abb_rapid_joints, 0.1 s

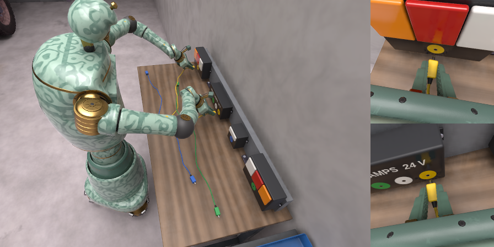R joints 84 11 -102 83 52 -83 -64, 619 -17 61, 71 -2 -70, -1 -100 1, 16. L joints 86 64 -105 92 43 -44 -107, 616 430 60, 71 14 -69, 1 -98 -19, 16. Torso joints 299. Base. Camera 239 -744 886, 19 62 -76, 97 -23 6
T_ROB_R: MoveAbsJ [83.9,10.9,-101.9,83.2,52.4,-82.6,-64.2], vmax, fine, tool0;
T_ROB_R: g_MoveTo 16.4;
T_ROB_L: MoveAbsJ [86.1,63.7,-105.2,92.1,42.7,-44.0,-107.2], vmax, fine, tool0;
T_ROB_L: g_MoveTo 16.4;
Set_torso [299.5];
Set_base [0.0,0.0,0.0];

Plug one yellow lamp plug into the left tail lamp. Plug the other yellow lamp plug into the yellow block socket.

T_ROB_R: MoveAbsJ [83.9,10.9,-101.9,83.2,52.4,-82.6,-64.1], vmax, fine, tool0;
T_ROB_R: g_MoveTo 0.0;
T_ROB_L: MoveAbsJ [86.3,63.6,-105.2,92.2,42.9,-44.2,-107.2], vmax, fine, tool0;
T_ROB_L: g_MoveTo 0.0;
Set_base [0.1,0.0,0.0];
